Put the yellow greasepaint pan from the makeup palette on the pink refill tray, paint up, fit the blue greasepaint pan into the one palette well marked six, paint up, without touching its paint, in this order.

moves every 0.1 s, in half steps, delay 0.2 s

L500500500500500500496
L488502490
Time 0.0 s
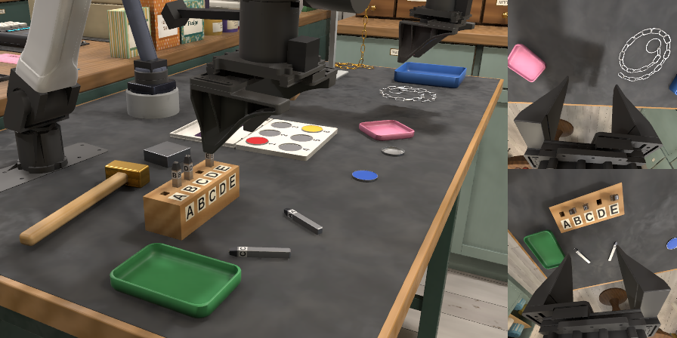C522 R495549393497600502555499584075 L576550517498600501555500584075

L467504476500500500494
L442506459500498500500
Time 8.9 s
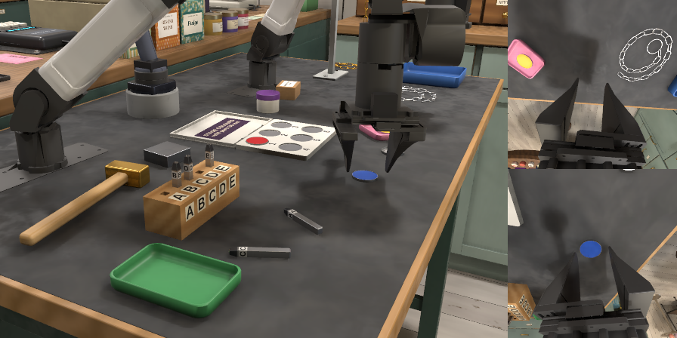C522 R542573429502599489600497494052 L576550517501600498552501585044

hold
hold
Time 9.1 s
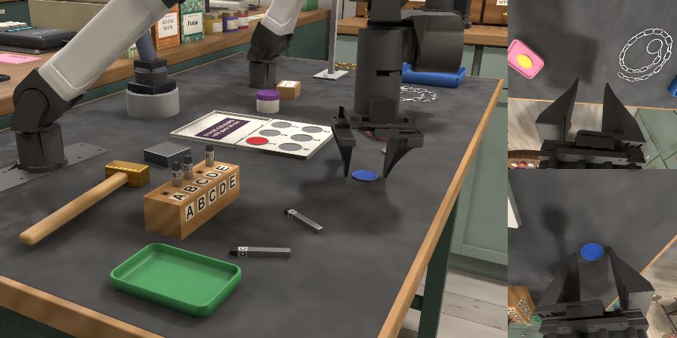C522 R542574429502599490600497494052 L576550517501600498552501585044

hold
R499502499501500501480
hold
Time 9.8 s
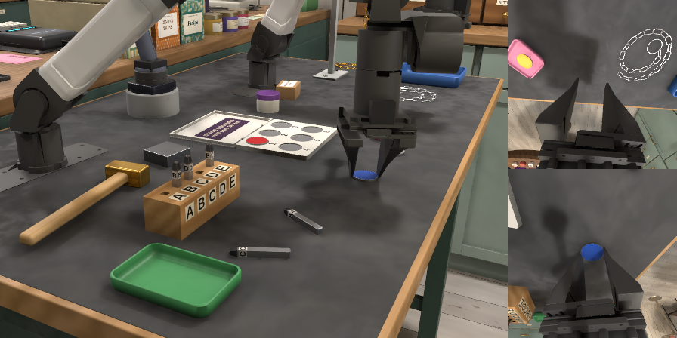C522 R541575429502599490600498494035 L576550517501600498552501585044

R498458510501498499500
R492450538504492499500
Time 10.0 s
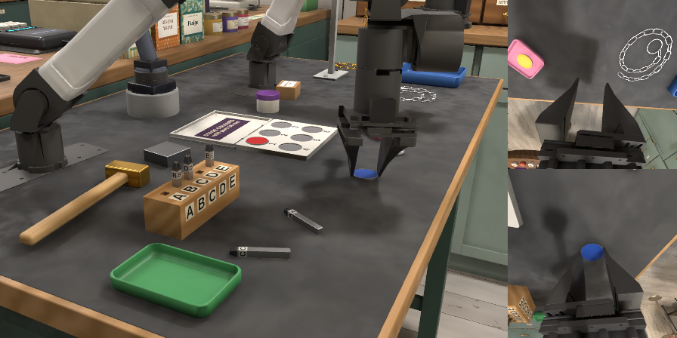C522 R541573429502599489600498494035 L576550517501600498552501585044

R481458564504486499500
R476472591506480497500
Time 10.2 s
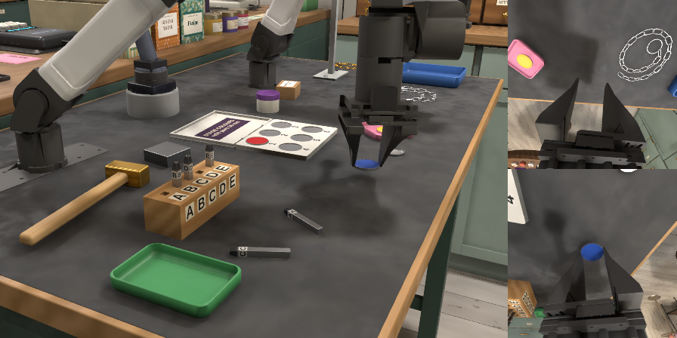C522 R541569431502599490600497495035 L576550517501600498552501585044

R468486607506476497500
R465494612507474496500
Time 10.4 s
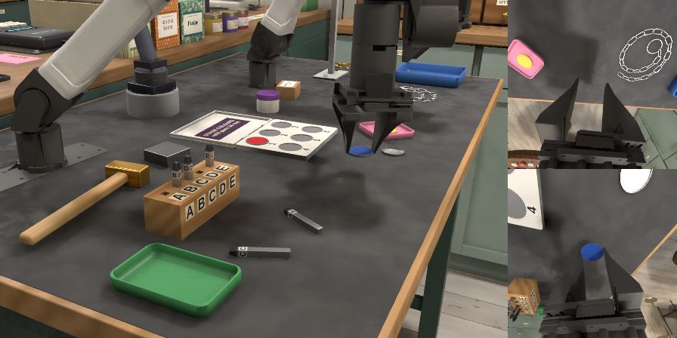C522 R539566437502600492600498500035 L576550517500600498552501585044

R467496611507476496500
R468498609507476496500
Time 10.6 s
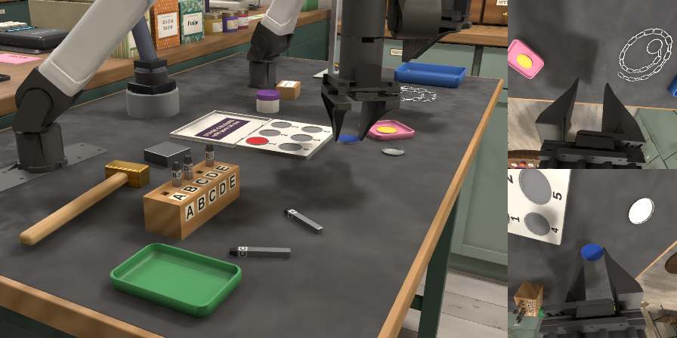C522 R536566448503600494600497508035 L576550517501600498552501585044

R471500601506478497500
R476500591506480497500
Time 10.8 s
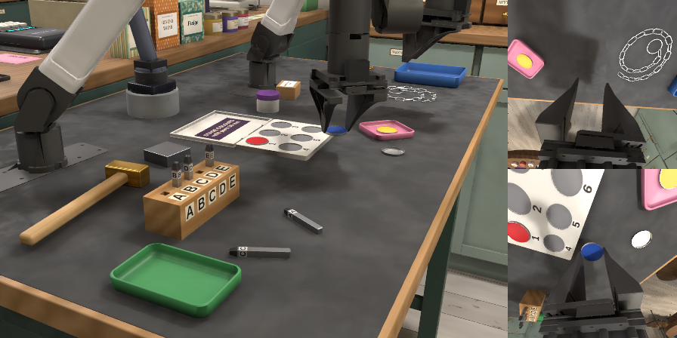C522 R533566458505600497599496516035 L576550517501600498552501585044

R479498577504486499500
R482496563503492497500
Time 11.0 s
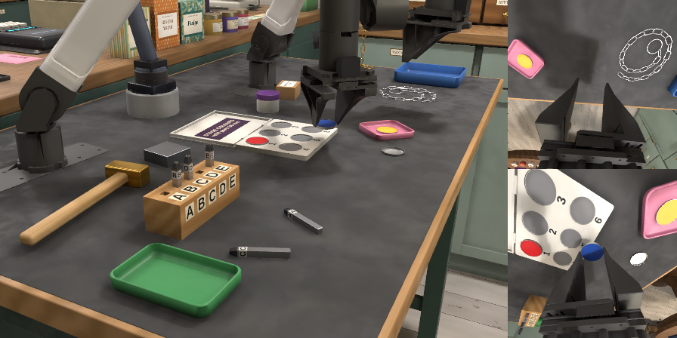C522 R531566467506600499597495523035 L576550517501600498552501585044

R487498545501496499500
R492504524
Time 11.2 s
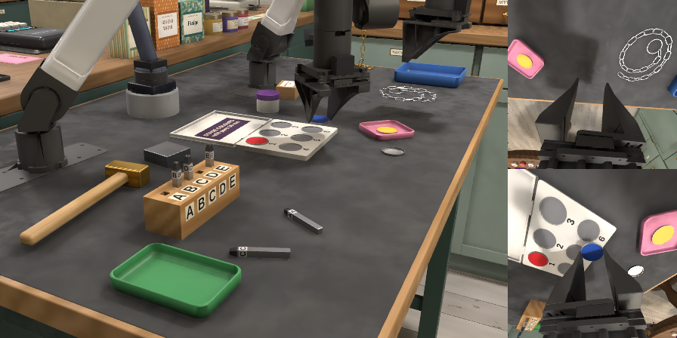C522 R528566475506600500596494527035 L576550517501600498552501585044

R497508511
R498508504500500503500
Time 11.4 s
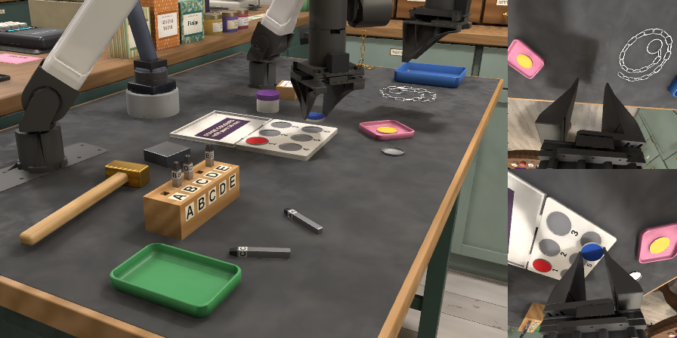C522 R528567478506600500596494528035 L576550517501600498552501585044

R501504501
R501504504
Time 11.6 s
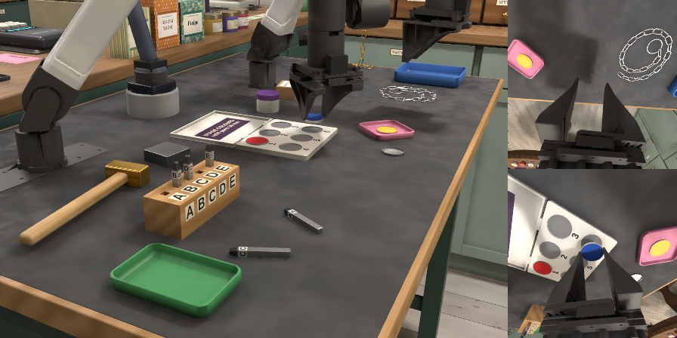C522 R527568478506600500596494528035 L576550517501600498552501585044

hold
hold
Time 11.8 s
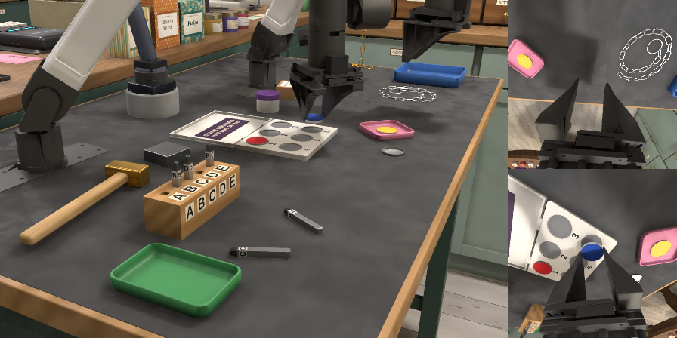C522 R528568478505600500596495528035 L576550517500600498552501585044

R504508504501500501500
R505514506
R501520507503500503500
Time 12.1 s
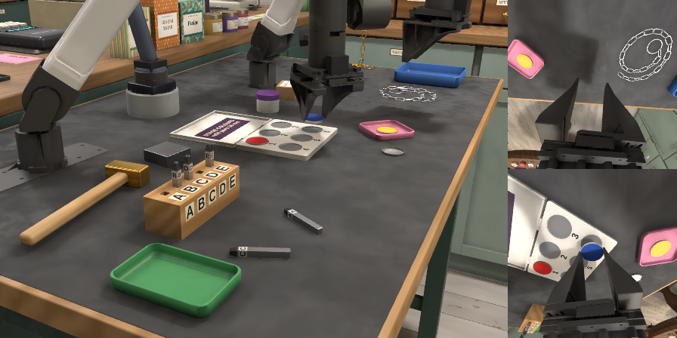C522 R528568478505600500596495528035 L576550517501600498552501585044

R500520503501500504500
R496520504
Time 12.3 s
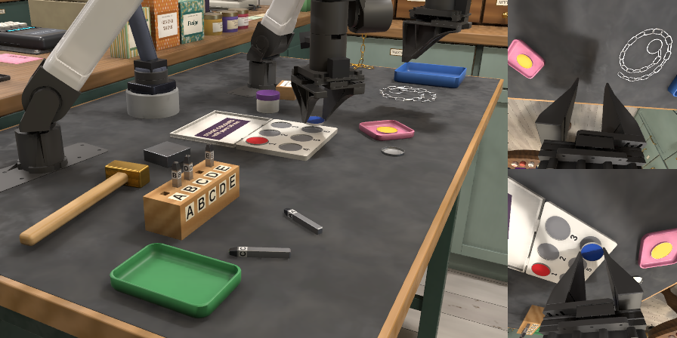C522 R528569479504600500596496528035 L576550517501600498552501585044

R497520500500500506500
R497516500
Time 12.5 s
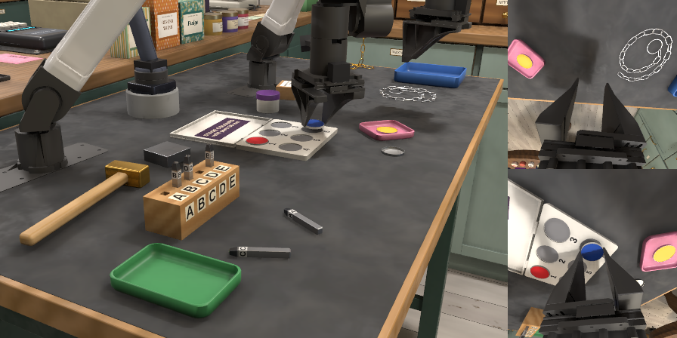C522 R528571479503600501596497528035 L576550517501600498552501585044

R497512503
hold
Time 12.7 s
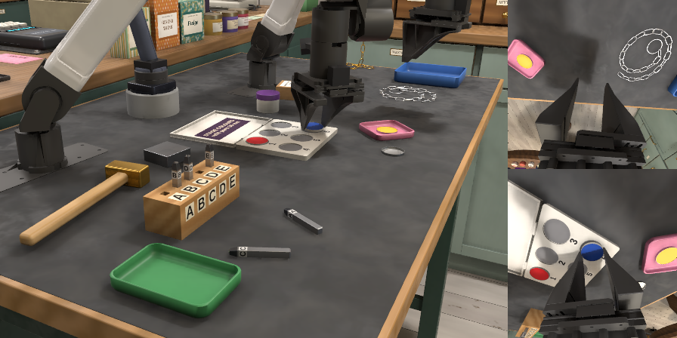C522 R528572479502600501596498528035 L576550517501600498552501585044

hold
R499506501500500500510
hold
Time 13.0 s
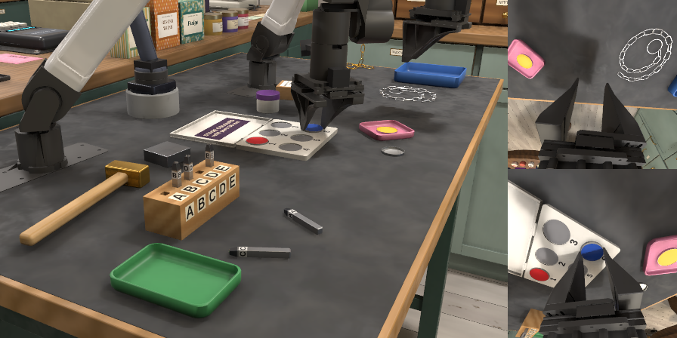C522 R527572479502600500596498528035 L576550517501600498552501585044

hold
hold
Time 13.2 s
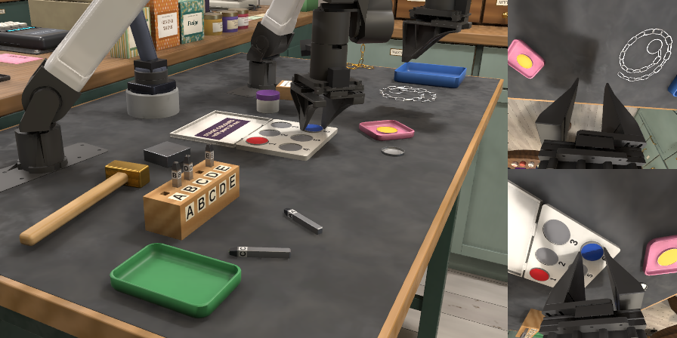C522 R527572479502600500596498528045 L576550517501600498552501585044

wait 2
R500484500
R500460500
R494434503
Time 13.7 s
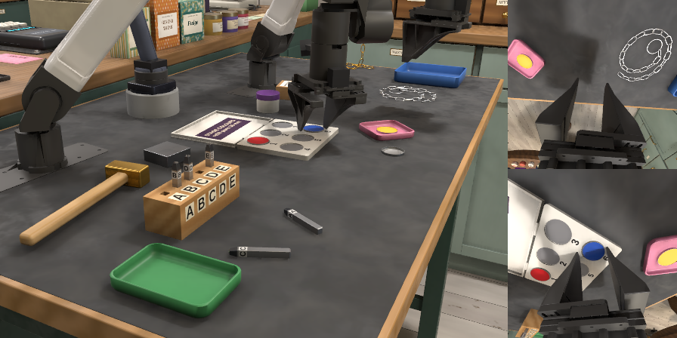C522 R527572479502600500596498528045 L576550517500600498552501585044

R490420501
R485420495501500499500
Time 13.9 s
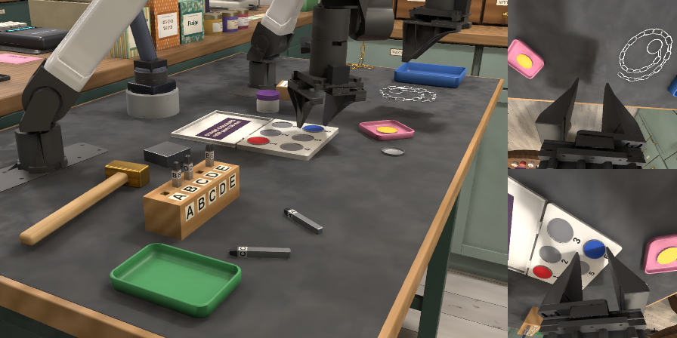C522 R527570479501600500596499528045 L576550517500600498552501585044

R483430494
R487456498
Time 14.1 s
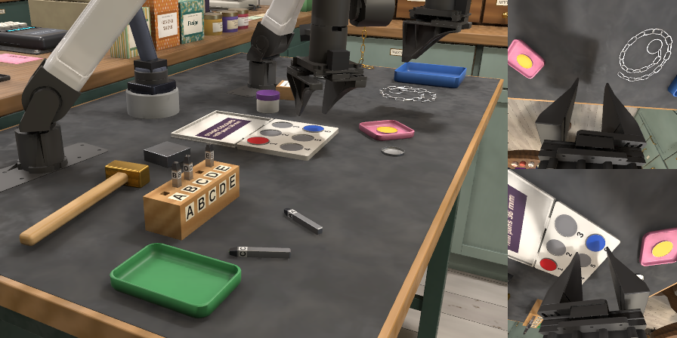C522 R526563479501600500596499528045 L576550517500600498552501585044

R493476501
R497490503
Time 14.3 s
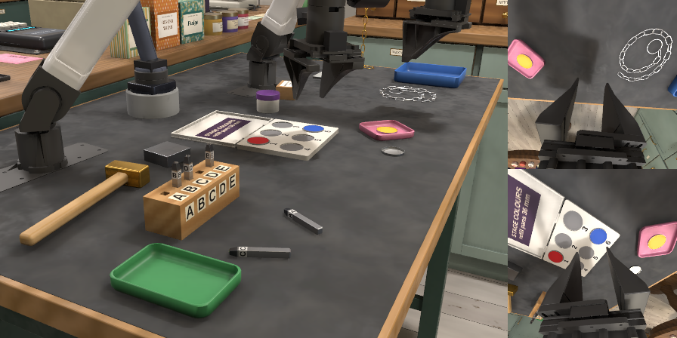C522 R524557478501600500596499528045 L576550517500600498552501585044

hold
hold
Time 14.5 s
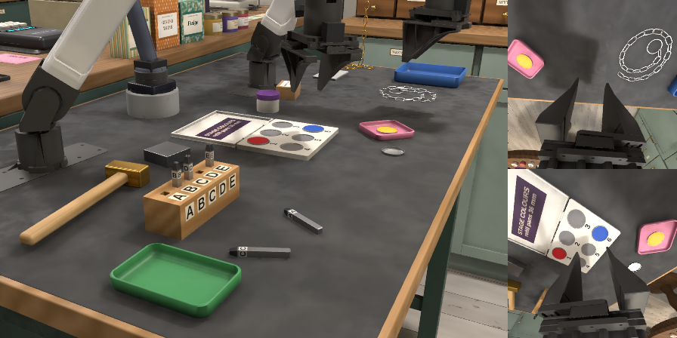C522 R524555478501600500596499529045 L576550517500600498552501585044

hold
hold
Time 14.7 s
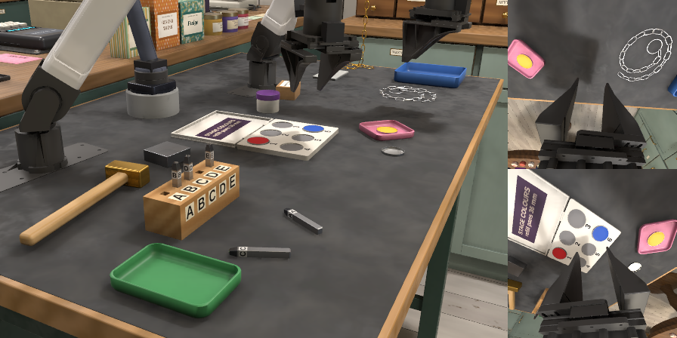C522 R524555478501600500596499528045 L576550517500600498552501585044

hold
hold
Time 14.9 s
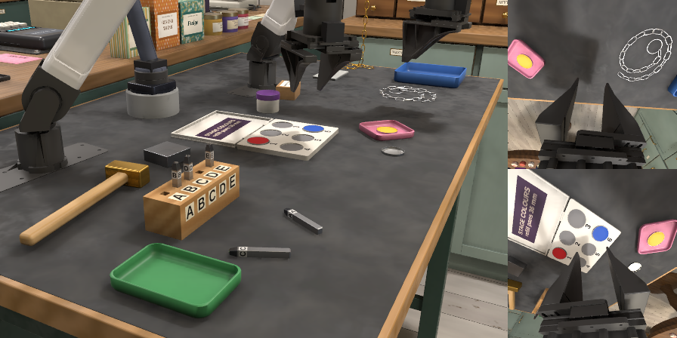C522 R524555478500600500596499528045 L576550517500600498552501585044

hold
hold
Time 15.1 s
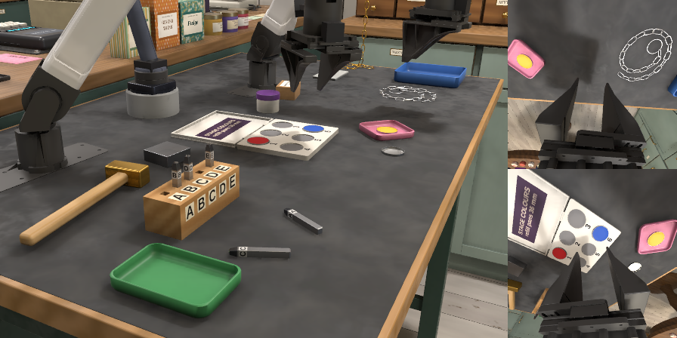C522 R524555478500600500596500528045 L576550517500600498552501585044

hold
hold
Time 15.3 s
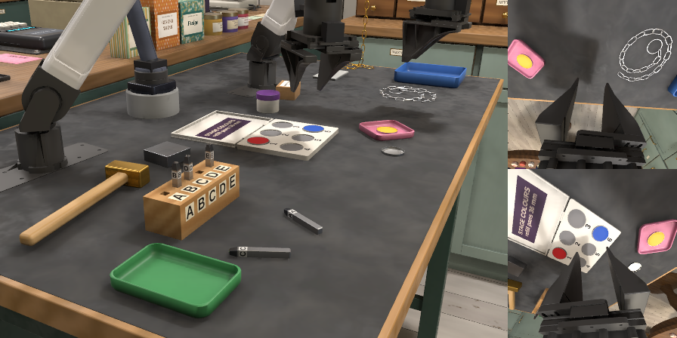C522 R524555478500600500596500528045 L576550517500600498552501585044

done
